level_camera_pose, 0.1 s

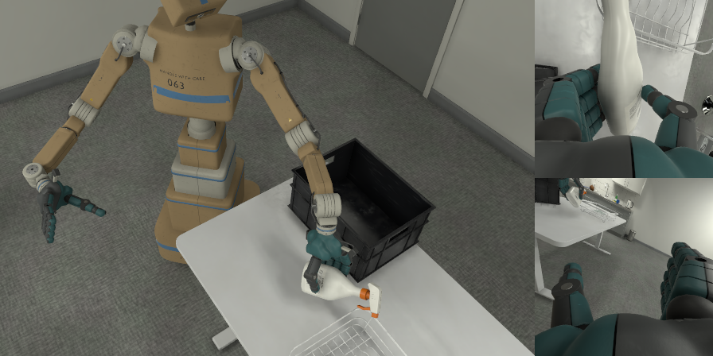R -622 1333 974, 71 7 -70, -63 -37 -68, 156, tips 0 -96 181, 43 93 184, 14 93 184, -14 93 184, -43 93 184. L 230 1332 757, 4 90 -43, -70 -29 -66, 54, tips 0 44 180, 43 -36 184, 14 -36 184, -14 -36 184, -43 -36 184. Camera 1458, 3 75 67, 100 -4 0
R344833493571507430437463432156t500500500i500500500m500500500r500500500l500500500 L558833439504590457430471434054t500500500i500500500m500500500r500500500l500500500

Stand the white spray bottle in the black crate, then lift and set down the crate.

L558831439505589455430471435039t500476495i500511498m500511498r500511498l500511498
